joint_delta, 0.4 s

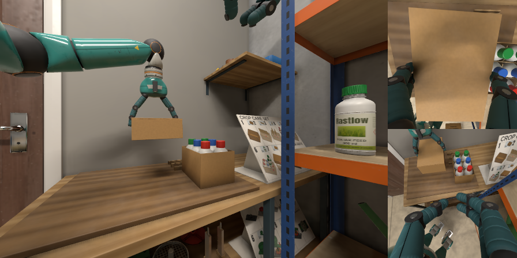R joints 124 44 -40 120 89 -100 154, 384 42 373, 47 41 -78, 66 -75 0, 15, tips 0 -16 145, 12 16 147, -12 16 147. L joints 103 77 -54 88 -89 106 -9, 555 342 224, 12 7 -99, 71 -70 3, 126, tips 0 79 143, 12 -76 145, -12 -77 145. Torso joints 416. Base. Head 23 0. Camera 184 35 199, 92 39 0, 39 -92 0

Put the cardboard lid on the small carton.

R503500501499501499500501t500500500i500500500m500500500 L589356426356469484501497t500488505i500510503m500511504 T499 B500500500
